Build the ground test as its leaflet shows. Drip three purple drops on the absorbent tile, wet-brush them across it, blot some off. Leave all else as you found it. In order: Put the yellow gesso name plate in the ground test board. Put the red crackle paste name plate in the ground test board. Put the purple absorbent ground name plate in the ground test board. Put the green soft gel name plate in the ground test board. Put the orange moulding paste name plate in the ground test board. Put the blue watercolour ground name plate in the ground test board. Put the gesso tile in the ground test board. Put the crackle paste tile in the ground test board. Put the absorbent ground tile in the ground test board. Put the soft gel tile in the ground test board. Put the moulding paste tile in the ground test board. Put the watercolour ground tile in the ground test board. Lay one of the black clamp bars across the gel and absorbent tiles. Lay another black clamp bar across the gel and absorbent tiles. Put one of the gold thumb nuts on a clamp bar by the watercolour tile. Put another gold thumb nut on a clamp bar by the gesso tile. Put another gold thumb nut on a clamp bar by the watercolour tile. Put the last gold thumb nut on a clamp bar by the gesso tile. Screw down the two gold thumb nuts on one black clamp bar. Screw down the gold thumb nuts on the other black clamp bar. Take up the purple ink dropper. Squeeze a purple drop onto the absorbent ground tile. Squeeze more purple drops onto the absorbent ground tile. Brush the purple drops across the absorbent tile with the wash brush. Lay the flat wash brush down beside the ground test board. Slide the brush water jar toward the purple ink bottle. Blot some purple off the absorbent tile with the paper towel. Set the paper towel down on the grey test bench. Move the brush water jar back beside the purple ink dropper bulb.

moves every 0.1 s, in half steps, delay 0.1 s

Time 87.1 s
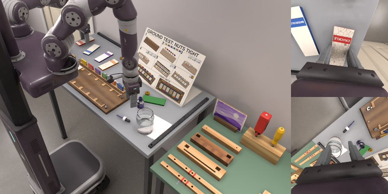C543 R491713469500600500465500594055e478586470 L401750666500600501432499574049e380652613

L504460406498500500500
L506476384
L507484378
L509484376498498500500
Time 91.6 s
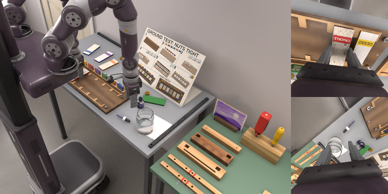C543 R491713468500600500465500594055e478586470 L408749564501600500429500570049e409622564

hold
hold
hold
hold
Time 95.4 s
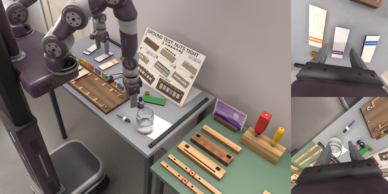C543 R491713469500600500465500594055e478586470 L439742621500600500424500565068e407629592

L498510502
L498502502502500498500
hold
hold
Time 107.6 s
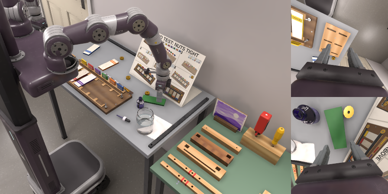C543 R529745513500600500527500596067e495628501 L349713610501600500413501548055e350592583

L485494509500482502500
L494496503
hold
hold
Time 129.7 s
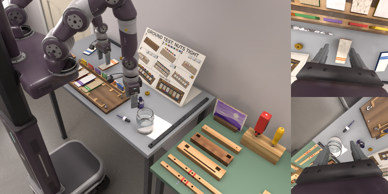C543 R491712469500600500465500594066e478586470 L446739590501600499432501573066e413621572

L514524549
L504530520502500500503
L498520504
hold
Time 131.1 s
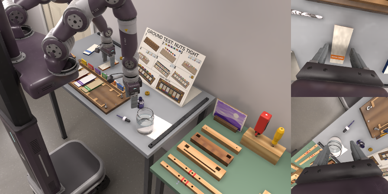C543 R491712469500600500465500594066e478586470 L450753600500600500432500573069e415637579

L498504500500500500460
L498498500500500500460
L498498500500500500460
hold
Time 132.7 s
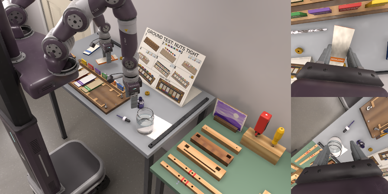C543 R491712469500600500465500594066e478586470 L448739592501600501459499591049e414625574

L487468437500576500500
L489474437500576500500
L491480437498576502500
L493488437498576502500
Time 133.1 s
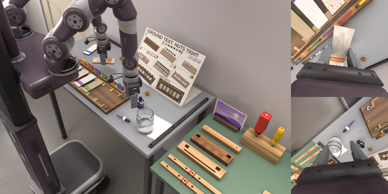C543 R491712469500600500465500594066e478586470 L446733578501600501513499599049e414616566

L495494439500578500500
L495500441500576500500
L497504442500574500500
L499510444498574500500
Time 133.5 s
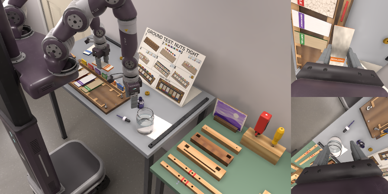C543 R491712469500600500465500594066e478586470 L446732565501600501564499576049e415613558

L501514444498576500500
L501514444500576500500
L499510444500574500500
L497504442498574500500
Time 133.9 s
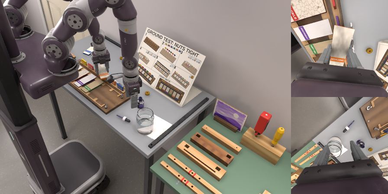C543 R491712469500600500465500594066e478586470 L446735553500600501595499530049e417615550

L495502441498574500500
L495498441500574500500
L495494441500574500500
L493492441498574500500
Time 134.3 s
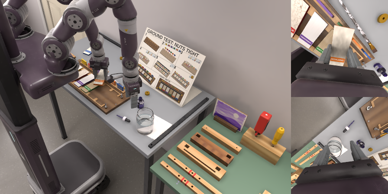C543 R491712469500600500465500594066e478586470 L446736540500600501597500476049e417615541

L491496443498572500500
L492520453498558500500
L495546467500540500500
L495550484500520500500
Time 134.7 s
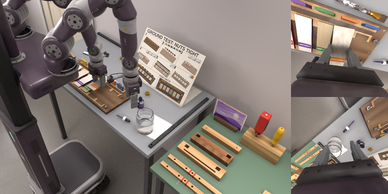C543 R491712469500600500465500594066e478586470 L445738529500600501575500434049e417616533

L496538496
L498520500498500498500
hold
hold
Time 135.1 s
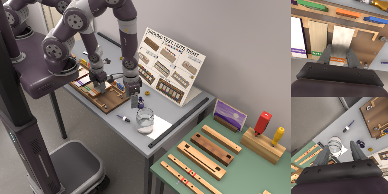C543 R491712469500600500465500594066e478586470 L445746528500600500571500430049e419623532

hold
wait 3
L498500502
L496506502
L496510500
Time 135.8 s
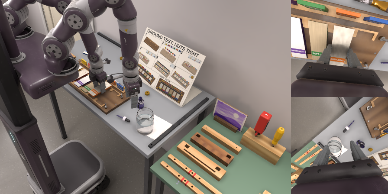C543 R491712469500600500465500594066e478586470 L445746528501600500571500430049e419624532

L496510500
L498510500
L498510500
L498508500
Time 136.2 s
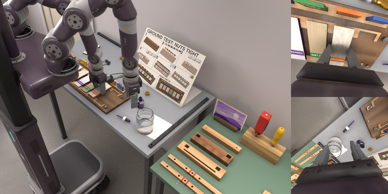C543 R491712469500600500465500594066e478586470 L445748528501600500571500430049e420626532

L496498500
hold
hold
hold
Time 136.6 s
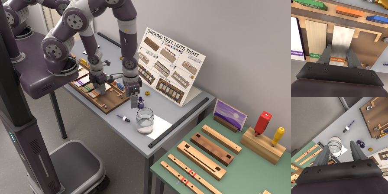C543 R491712469500600500465500594066e478586470 L445749528501600500571499430049e420626531

hold
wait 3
L498500500
L498502500
L496504500
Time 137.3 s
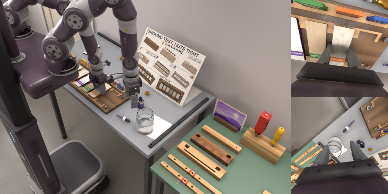C543 R491712469500600500465500594066e478586470 L445749528501600500571499430049e420626531

hold
L494502497
hold
hold
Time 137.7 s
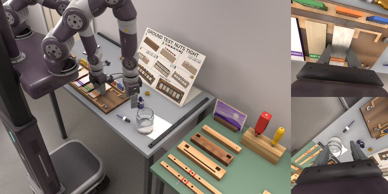C543 R491712469500600500465500594066e478586470 L445749528502600501571499430049e420626531

L496500500
hold
L498502502
hold
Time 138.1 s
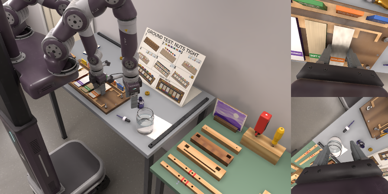C543 R491712469500600500465500594066e478586470 L445749528501600500571499430049e420626531

hold
hold
hold
L496508500
L496510500
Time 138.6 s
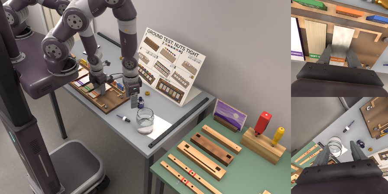C543 R491712469500600500465500594066e478586470 L445749528502600501571499430049e420626531

hold
L498498500
hold
hold
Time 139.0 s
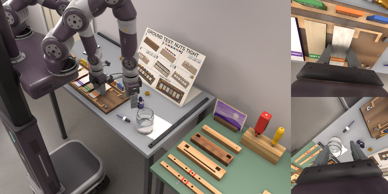C543 R491712469500600500465500594066e478586470 L445749528501600500571499430049e420627531

hold
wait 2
L496500502500500500510
L496500502500500500506
hold
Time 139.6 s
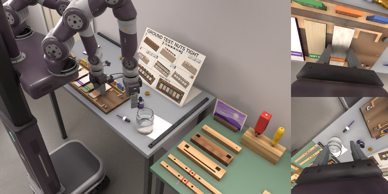C543 R491712469500600500465500594066e478586470 L445749528501600500571499430059e420627531

hold
L498488500
L498466500
L495450512500488500500
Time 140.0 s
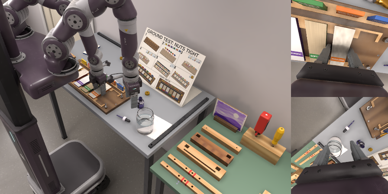C543 R491712469500600500465500594066e478586470 L445748528501600500571500430055e419624532

L489450537500466500500
L483462561498444500503
L477476576498430502500
L475488584500422502500
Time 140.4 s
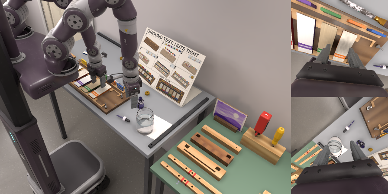C543 R491712468500600500465500594066e478586470 L443739535501600500585499448058e417617537

L476492588502420502500
L476492590502420500500
L474492594502420500500
L471494598502420500503
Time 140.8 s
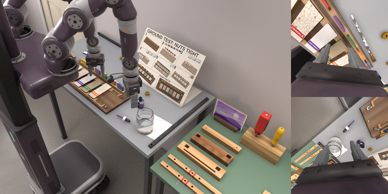C543 R491712469500600500465500594066e478586470 L438737553501600499600499502058e415614551

L471496602502420502500
L469498608502418502500
L468502614502418500500
L466504615502420500500
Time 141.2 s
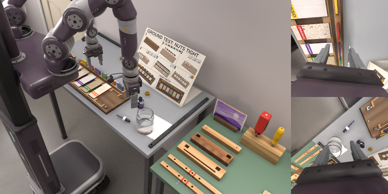C543 R491712469500600500465500594066e478586470 L433736575500600500582500558061e411614566

L466504617502420502500
L468504616502420502503
L469504608502420500500
L471504602502420500503
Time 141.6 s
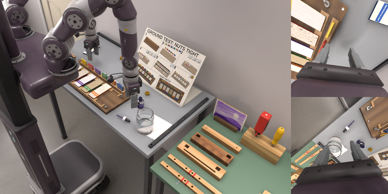C543 R491712469500600500465500594066e478586470 L426737599500600499536501593062e404617582

L474504594502418500500
L474504588502418502500
L477502584502420502500
L477502582504420500500
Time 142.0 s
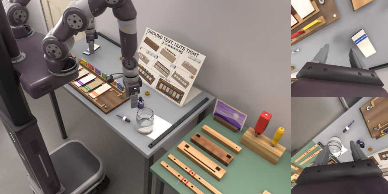C543 R491712469500600500465500594066e478586470 L421738619500600499477501597065e398621594

L477502580504420500500
L477504576502424500503
L480508567500432500500
L486514549500448500500
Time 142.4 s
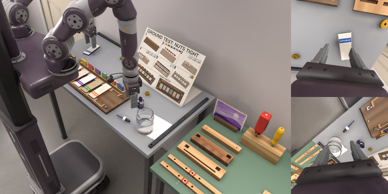C543 R491712469500600500465500594066e478586470 L417739636500600500428500569068e393627601

L492526525502472500500
L495528510
hold
hold
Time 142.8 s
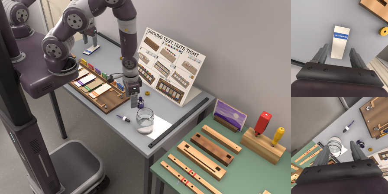C543 R491712469500600500465500594066e478586470 L415744643500600500413500549068e391634605

hold
hold
hold
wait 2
L502522500
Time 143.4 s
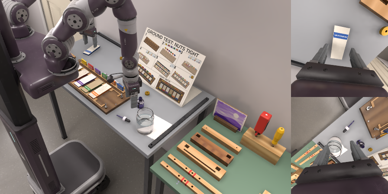C543 R491712469500600500465500594066e478586470 L415744643500600500413500550068e391634605

L502542498500498498500
L500548498
L500538500
L498520500
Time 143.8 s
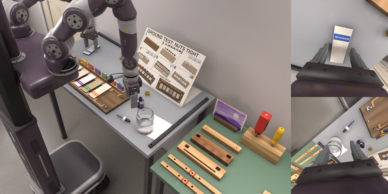C543 R491712469500600500465500594066e478586470 L416752643500600500413500549068e392643606

L498504498502500500460
L498498498500500500460
L498498498500502500460
L498498500500500500490
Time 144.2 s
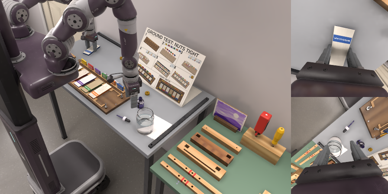C543 R491712469500600500465500594066e478586470 L416754643500600500413500549049e392643605

L498494500500500500490
L498476500500500500490
L498454496
L506430478
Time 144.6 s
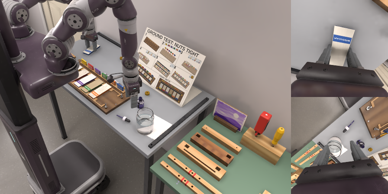C543 R491712469500600500465500594066e478586470 L416752643500600500413500549049e392641605

L514422455
L525440424500502500500
L533468394498504500500
L538484381
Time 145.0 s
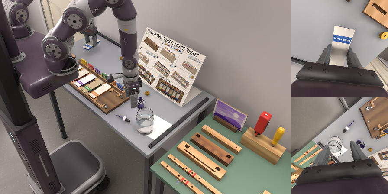C543 R491712469500600500465500594066e478586470 L419739635501600501413500550049e394625600

L539490377498502500500
L539492377498504500500
L539492377
L537494377498506500500
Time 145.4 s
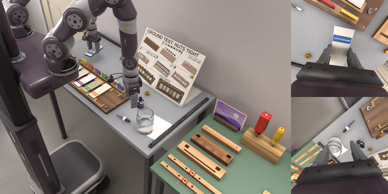C543 R491712469500600500465500594066e478586470 L427736609500600502414500552049e403618586

L537496377498508500500
L539498379496508500500
L539500377496510500500
L537502377498512498500
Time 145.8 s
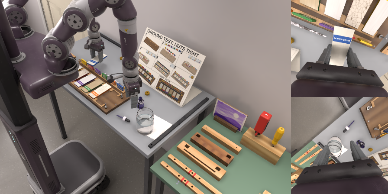C543 R491712469500600500465500594066e478586470 L436735583500600501417500556049e411614570

L535502377498514498500
L537500379498512500500
L537500377498510500500
L537498377498510500500
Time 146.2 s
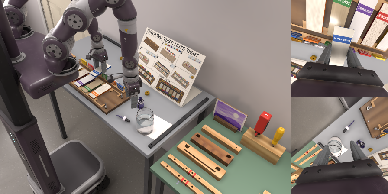C543 R491712469500600500465500594066e478586470 L444736558500600501422500563049e417615552

L539496377496510500500
L539494379496508498500
L536498383498506498500
L528518404498506500500
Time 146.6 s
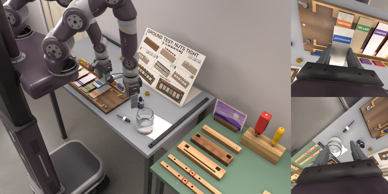C543 R491712469500600500465500594066e478586470 L452736532500600501427500568049e420617535

L522540432
L511546465
L503538486
L498522498
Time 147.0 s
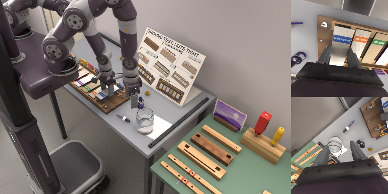C543 R491712468500600500465500594066e478586470 L457742517500600500428500570049e422625525

L498506500500500498500
hold
hold
hold
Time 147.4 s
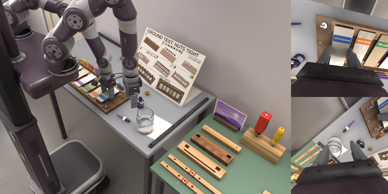C543 R491712469500600500465500594066e478586470 L457745516501600500428501570049e422628525

hold
hold
L496502500
L496506500
L494508499
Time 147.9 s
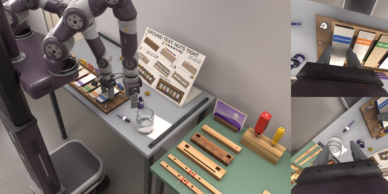C543 R491712469500600500465500594066e478586470 L457746516501600500428500570049e422628525

L494510499
L496510500
L498508500
L498508500
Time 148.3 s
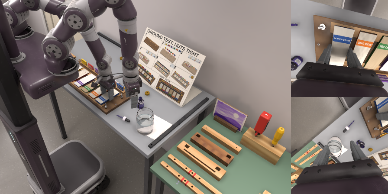C543 R491712469500600500465500594066e478586470 L457748516500600500428500570049e423630524

L498508500
L498508500
L498504500
L498498500
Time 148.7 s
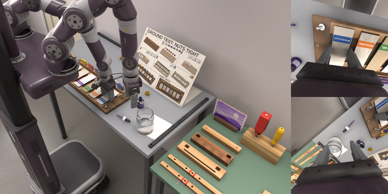C543 R491712469500600500465500594066e478586470 L457750516501600500428501570049e423632524

hold
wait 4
L496498500500500500510
L496498500502500498506
hold
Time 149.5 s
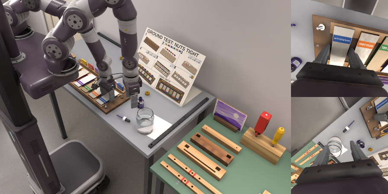C543 R491712469500600500465500594066e478586470 L457750516501600500428500570056e423632524

L498486500
L496470502
L483464515
L465470533502502498500
